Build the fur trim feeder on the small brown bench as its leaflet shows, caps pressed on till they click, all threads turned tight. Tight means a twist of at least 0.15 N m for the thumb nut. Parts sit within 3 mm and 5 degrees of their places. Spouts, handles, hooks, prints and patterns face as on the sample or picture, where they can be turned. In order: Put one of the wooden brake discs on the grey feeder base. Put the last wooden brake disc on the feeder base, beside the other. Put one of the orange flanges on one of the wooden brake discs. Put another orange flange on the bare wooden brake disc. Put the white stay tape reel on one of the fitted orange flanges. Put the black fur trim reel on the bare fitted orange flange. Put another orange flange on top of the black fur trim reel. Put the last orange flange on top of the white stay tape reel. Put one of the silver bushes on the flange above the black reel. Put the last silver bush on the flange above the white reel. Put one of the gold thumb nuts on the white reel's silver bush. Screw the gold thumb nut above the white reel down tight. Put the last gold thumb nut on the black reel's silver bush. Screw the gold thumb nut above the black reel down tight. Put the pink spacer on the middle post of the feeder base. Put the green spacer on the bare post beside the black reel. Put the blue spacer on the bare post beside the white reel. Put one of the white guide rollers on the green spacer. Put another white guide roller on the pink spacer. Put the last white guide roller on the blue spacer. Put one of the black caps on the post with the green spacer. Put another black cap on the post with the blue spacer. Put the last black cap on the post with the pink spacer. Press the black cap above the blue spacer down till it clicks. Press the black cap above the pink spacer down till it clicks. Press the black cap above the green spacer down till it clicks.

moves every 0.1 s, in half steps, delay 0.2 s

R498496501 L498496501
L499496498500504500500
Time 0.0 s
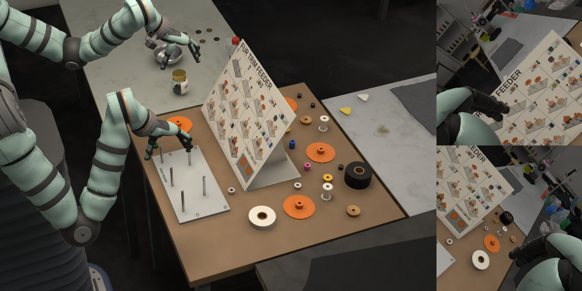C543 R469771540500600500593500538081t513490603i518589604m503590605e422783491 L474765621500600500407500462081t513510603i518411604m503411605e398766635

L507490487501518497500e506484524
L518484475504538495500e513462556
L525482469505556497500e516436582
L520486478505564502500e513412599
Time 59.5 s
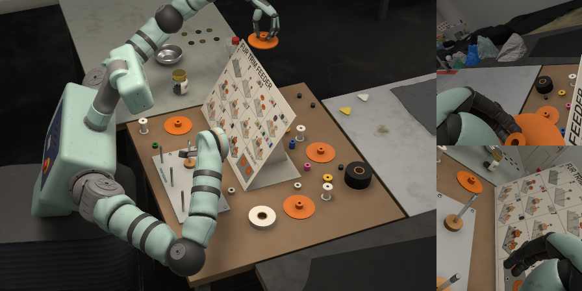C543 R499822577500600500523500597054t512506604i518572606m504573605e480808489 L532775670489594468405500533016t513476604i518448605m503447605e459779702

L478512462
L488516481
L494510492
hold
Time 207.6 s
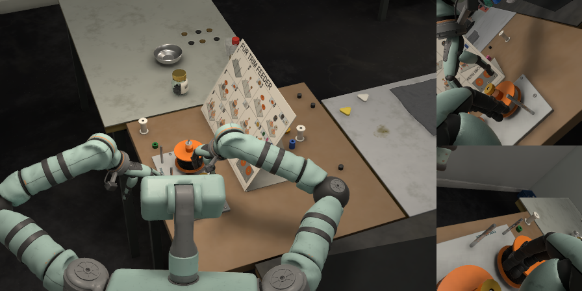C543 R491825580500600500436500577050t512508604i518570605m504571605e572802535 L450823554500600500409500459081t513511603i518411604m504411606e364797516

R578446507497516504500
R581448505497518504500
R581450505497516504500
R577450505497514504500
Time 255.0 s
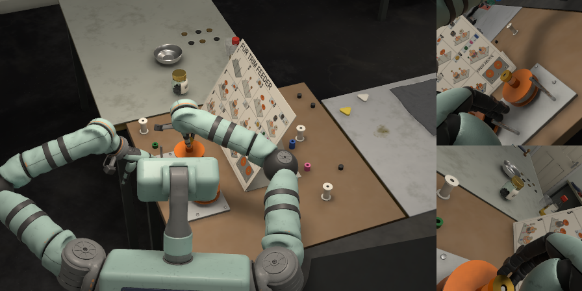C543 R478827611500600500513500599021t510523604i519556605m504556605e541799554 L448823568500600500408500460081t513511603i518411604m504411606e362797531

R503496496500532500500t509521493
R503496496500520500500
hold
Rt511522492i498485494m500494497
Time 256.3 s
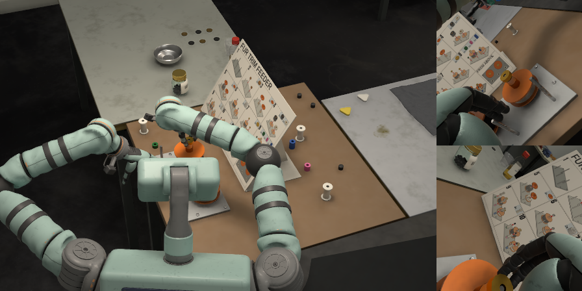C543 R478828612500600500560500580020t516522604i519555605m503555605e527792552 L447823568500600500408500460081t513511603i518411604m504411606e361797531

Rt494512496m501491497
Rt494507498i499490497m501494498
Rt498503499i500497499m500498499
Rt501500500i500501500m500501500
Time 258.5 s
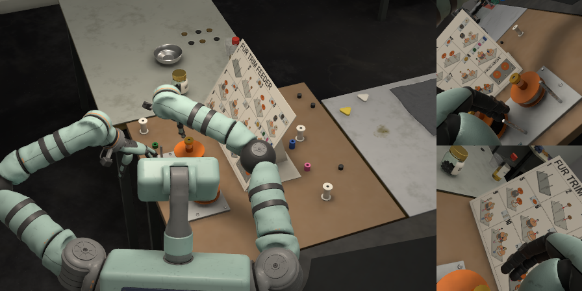C543 R479816612500600500560500580037t513515604i518564605m504566605e525787550 L445815569500600500410500457081t513511603i518411604m504411606e362795530

R563410503502484499500 L443434541501474502500
R576420503504482498500 L450436551500476500500
R587432502505482497500 L457440561500482500500
R597444499505482497500 L465444568501488502500
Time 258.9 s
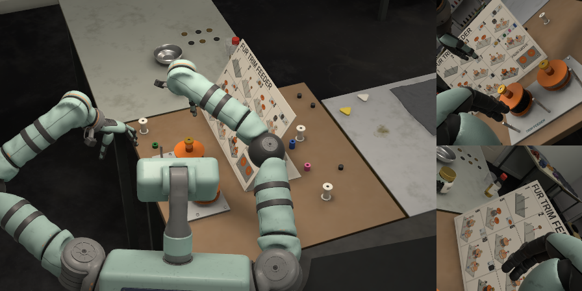C543 R489795613501600501551499586041t513513605i518566605m504566605e531779548 L432801576501600499418500442081t513511603i518411604m504411606e360791526

R602456496505480497500 L476454567501492502500
R605464497507478496500e583522495 L487466561501494502500
R606468496508476498500 L494482548504494503500
R606472496506474499500 L497498533
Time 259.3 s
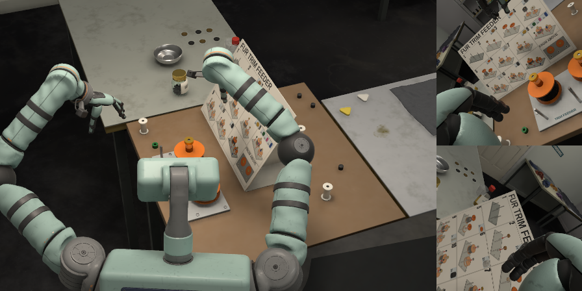C543 R513783613503600507535493594041t513513605i518566605m504566605e553778545 L424790592501600499424500435081t513511603i518411604m504411606e367787533

R607476494502470499500 L498512514501498502500
R607486494499468498500 L501518502
R608498495497466499500 L501512497
R605512495496464500500
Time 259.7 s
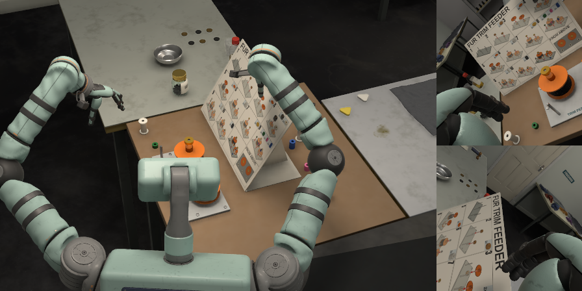C543 R534779613502600510516490598041t513513605i518566605m504566605e567782542 L423792597500600499425499433081t513511603i518411604m504411606e368788535

R597534492493464499500
R585556490493464499500
R564576489493466499500
R544592486495468498500
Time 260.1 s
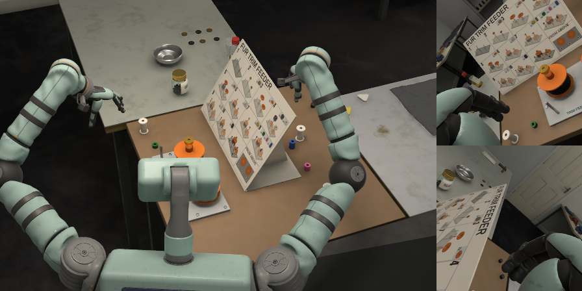C543 R556785612499600506489494599041t513513605i518566605m504566605e580789536 L423793597500600500425500433081t513511603i518411604m504411606e368789535

R528600485495472498500
R518602486495476498500
R513602486496478497500
R511604487497480499500
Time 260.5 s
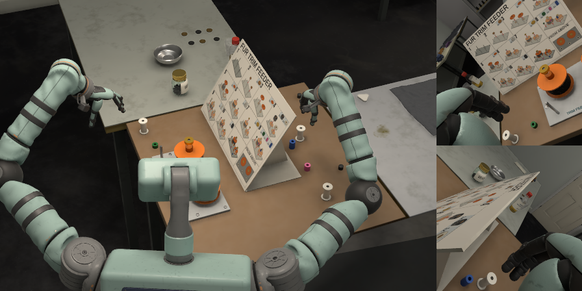C543 R565806610499600502467498594041t513513605i518566605m504566605e591802531 L424793597500600500425500433081t513511603i518411604m504411606e368789535

R509604491498484501500
R507600492498488501500
R503588494
R501572497
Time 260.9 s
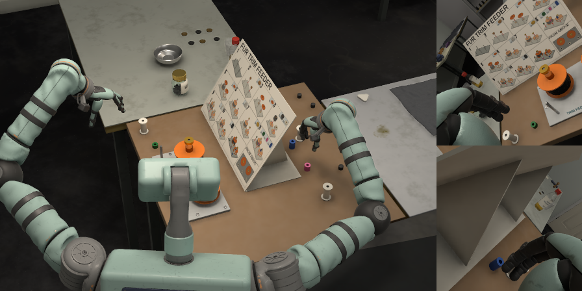C543 R568832608500600500453500588041t513513605i518566605m504566605e598818523 L424793597500600500425500433081t513511603i518411604m504411606e368789535

R499550498
R499530498
R497512499
R498502496
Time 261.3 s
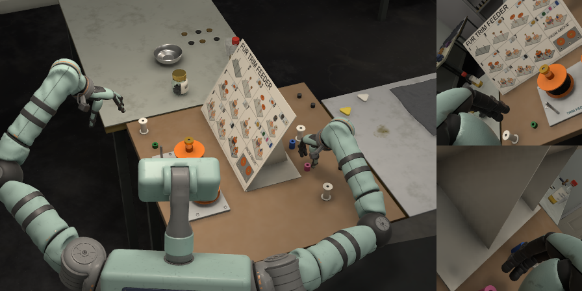C543 R568844607500600500453500588041t513513605i518566605m504566605e599823521 L424793597500600500425500433081t513511603i518411604m504411606e368789535

hold
R499496498
Rt500503500i500497500m500498500
R500506500t500508500i500492500m500492500
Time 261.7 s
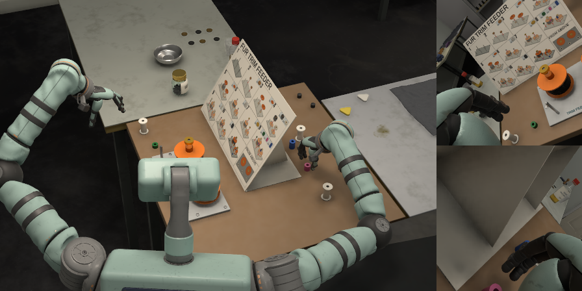C543 R568846607500600500453500588041t513513605i518566605m504566605e599824521 L424793597500600500425500433081t513511603i518411604m504411606e368789535

R501514502t500512500i500488500m500489500
R501518502t500511500i500488500m500489500
R503520501t500511500i500489500m500489500
R502514499t500502499i500498499m499500500
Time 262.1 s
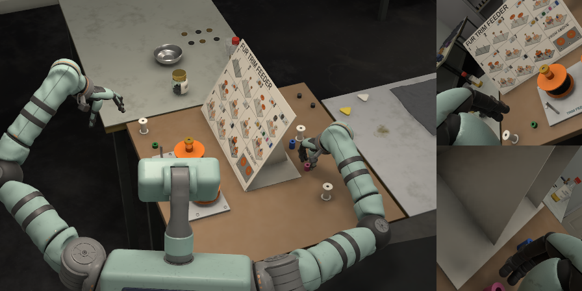C543 R568848608500600500452500588024t513521605i518557606m504558605e599825521 L424793597500600500425500433081t513511603i518411604m504411606e368789535

R499506498t500506498i500496498m500499499
Rt501510496i500494497m500498498
R499500498t501509497m500497499
Rt501506498i499496499
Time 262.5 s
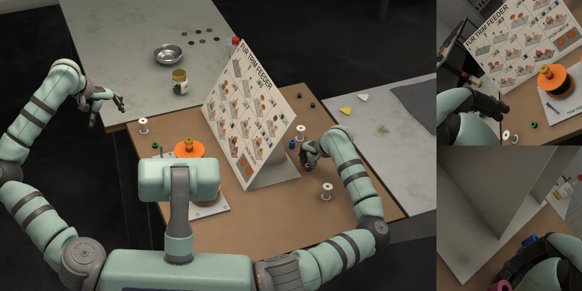C543 R568851608500600500453500588014t513526604i518552605m504554605e599827521 L424793597500600500425500433081t513511603i518411604m504411606e368789535

Rm500498500
Rt501506499i499495499
Rt501508498i500494498
Rt501509498i500493498m500497499
hold
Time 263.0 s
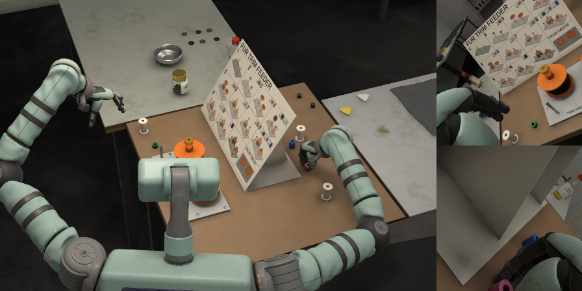C543 R568851608500600500453500588013t513527604i517551605m503553605e599827521 L424793597500600500425500433081t513511603i518411604m504411606e368789535

Rt501510497m500496498
hold
R501496497
R501490497
R499472498t500508498i499495499m501497500
R499450498t500506499i499496499m501498500
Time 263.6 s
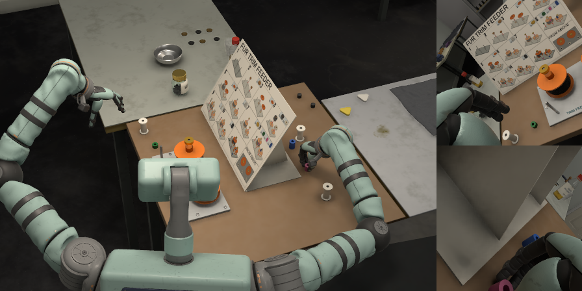C543 R568851608500600500453500588012t513527604i518551605m503553604e599827521 L424793597500600500425500433081t513511603i518411604m504411606e368789535

R499424498
R499404498
R498394496
R498388496500498500500
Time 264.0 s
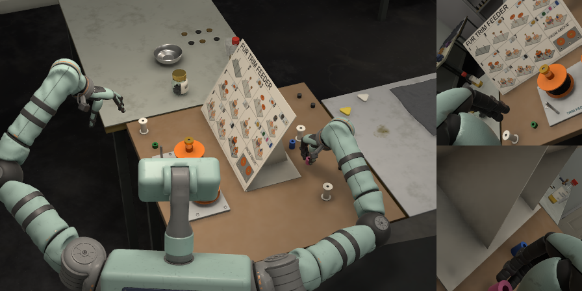C543 R568841608500600500453500588013t513527604i517551605m503553605e599822522 L424793597500600500425500433081t513511603i518411604m504411606e368789535

R499386498500496500500
R498388496502494499500
R494388492502494499500
R487390489500492500500
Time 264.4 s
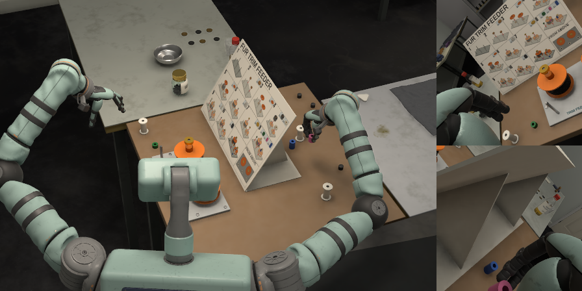C543 R568815608500600500451500587013t513527604i517551605m504553605e593807529 L424793597500600500425500433081t513511603i518411604m504411606e368789535

R478394480500492500500
R466400470500490500500t501507498
R454408459500488500500
R442418454501488497500i500496499
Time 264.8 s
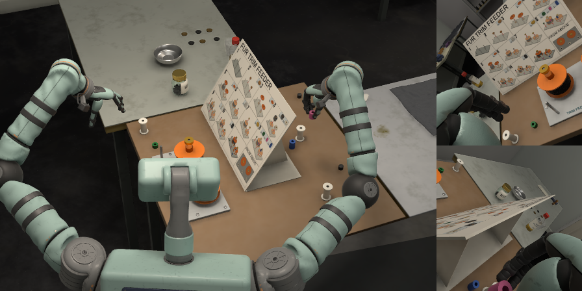C543 R565795606500600500446500584013t513527604i517551605m504553605e588797532 L424793597500600500425499433081t513511603i518411604m504411606e368789535

R427438455500488500500i500495499m500497499
R411462459500488500500t500508497m500496498
R401488466500486500500t500509497i500494498
R396506473498484501500t501510497i500493498
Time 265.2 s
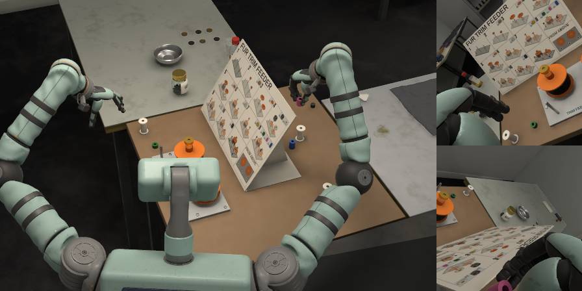C543 R550776596501600500438500579012t513527604i518551605m503553605e582785533 L423793597500600500425500433081t513511603i518411604m504411606e368789535

R395522480498484501500
R395530485501484502500i499494498e467526535
R399536487499486503500m500496498
R401540491499486503500
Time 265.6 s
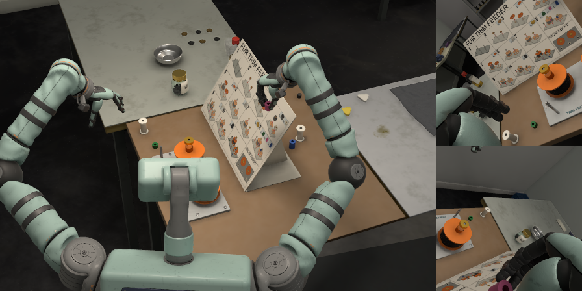C543 R530778591502600500431501572011t513527604i518550605m503553605e578786536 L423793597500600500425500433081t513511603i518411604m504411606e368789535

R401540491501486502500
R401542491501486502500
R401542491501488502500
R403542492501490502500
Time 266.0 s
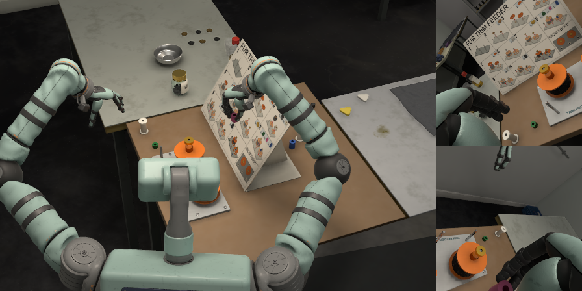C543 R508787590501600500423501564011t513527604i518550605m503552604e570790543 L423793597500600500425500433081t513511603i518411604m504411606e368789535

R403544492498490501500e435534532
R404544494498490501500
R408548496501492502500
R415556497501494502500
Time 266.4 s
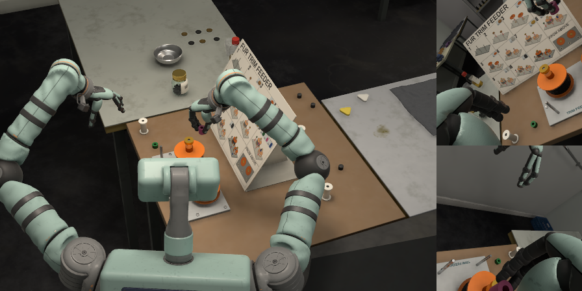C543 R486797588501600500418501557011t513527604i518550605m503552604e558796550 L423793597500600500425500433081t513511603i518411604m504411606e368789535

R437564497501494502500 L504496498
R462568497
R486570498t499508498i500496498
R499566498t499506498i500497499m501497499
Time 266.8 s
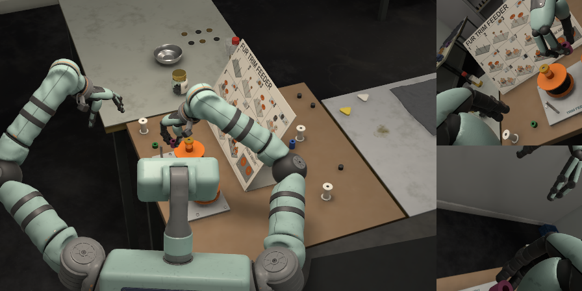C543 R467810588501600500415501553011t513527604i518550605m503552604e546803554 L423793597500600500425500433081t513511603i518411604m504411606e368789535

R504550498
R503530496
R503514496
hold
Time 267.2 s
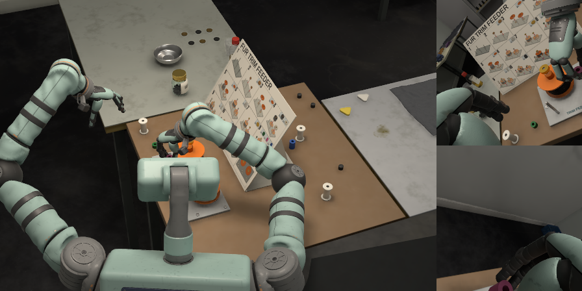C543 R465825588500600500415500552012t513527604i518551605m503553605e547814554 L424793597500600500425500433081t513511603i518411604m504411606e368789535

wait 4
R502496499
hold
hold
R504504498
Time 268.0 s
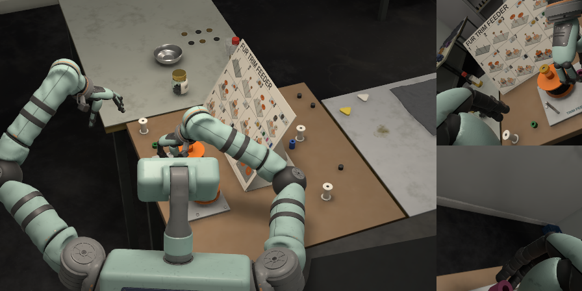C543 R465826588500600500415500552012t513527604i518551605m504553605e548814554 L423793597500600500425500433081t513511603i518411604m504411606e368789535

R504510498
R504510498
R504508498t501506499
R504506498e496518500
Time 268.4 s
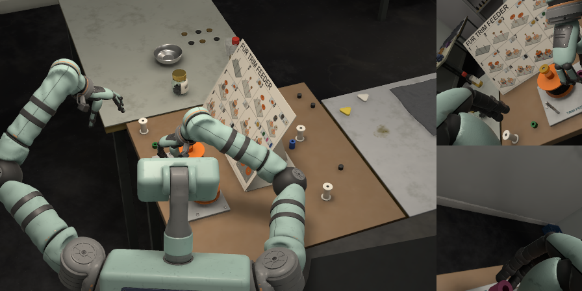C543 R466828588500600500415500552012t513527604i518551605m504553605e548815554 L423793597500600500425500433081t513511603i518411604m504411606e368789535

R501504497
R501504497
R501504497
hold
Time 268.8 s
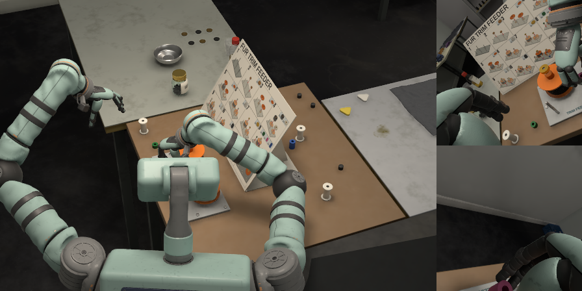C543 R466830588500600500415500552012t513527604i518551605m504553605e548818554 L423793597500600500425500433081t513511603i518411604m504411606e368789535

hold
hold
R504504498
R504512498
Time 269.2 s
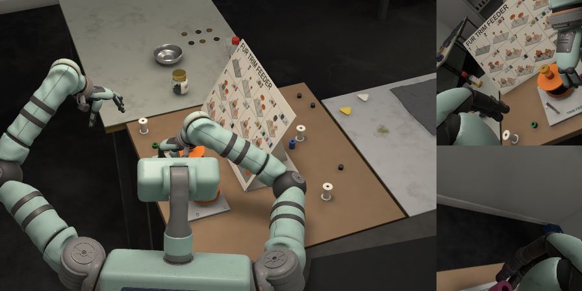C543 R466831588500600500415500552012t513527604i518550605m504553605e548819554 L423793597500600500425500433081t513511603i518411604m504411606e368789535

R504522498
R501532497
R501540497
R503544496
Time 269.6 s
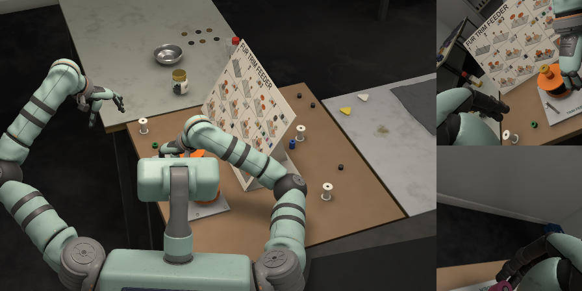C543 R466835588500600500415500552012t513527604i518550605m504553605e549821554 L423793597500600500425500433081t513511603i518411604m504411606e368789535

R503542496
R501536497
R501526497
R501516497
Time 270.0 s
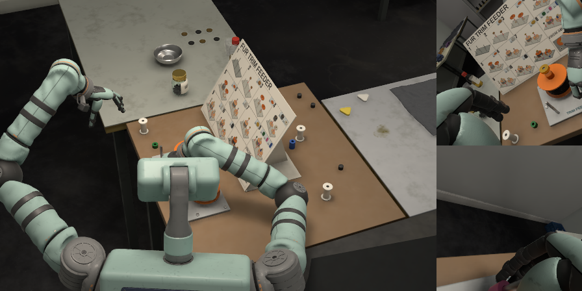C543 R466846588500600500415500552012t513527604i518550605m504553605e550829552 L423793597500600500425500433081t513511603i518411604m504411606e368789535

hold
hold
hold
R502498499500498500500t500503499i500498499m500499499
